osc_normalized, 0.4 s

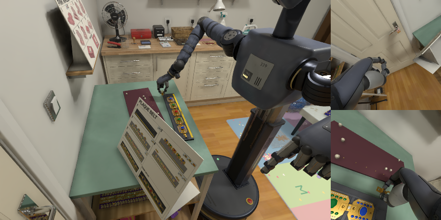R 353 -480 68, 0 -1 -100, 95 -31 1, 3, tips 15 34 124, 16 58 125, 7 45 63, -10 42 56, -22 41 51. L 397 384 414, 0 0 -100, -100 0 0, 0, tips 33 -78 94, 28 -110 121, 5 -40 64, -10 -38 59, -22 -37 55. Base. Camera 729 474 718, -31 -72 -62, -93 37 3

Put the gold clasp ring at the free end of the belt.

[-0.166, -0.031, -0.073, 0.006, -0.002, 0.185, 1.00, 0.000, 0.000, 0.000, 0.000, 0.000, 0.000, 0.000, 0.000, 0.000, 0.000, 0.000, 0.000, 0.000, 0.000, 0.000, 0.000, 0.000, 0.000, 0.000, 0.000, 0.000, 1.00, 0.000, 0.000, 0.000, 0.000, 0.000, 0.000, 0.000, 0.000, 0.000, 0.000, 0.000, 0.000, 0.000, 0.000, 0.000, 0.000, 0.000, 0.000]
